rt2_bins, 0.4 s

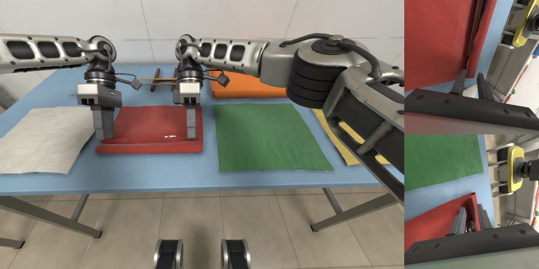R 395 28 35, -68 -1 -73, -73 -2 68, 26. L 390 256 36, -68 -1 -73, -73 -2 68, 26. Base. Head 0 49. Camera 118 0 344, 66 0 -75, 0 -100 0

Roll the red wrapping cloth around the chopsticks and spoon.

0 130 128 134 127 128 128 195 130 128 133 128 128 129 195 128 128 128 128 128
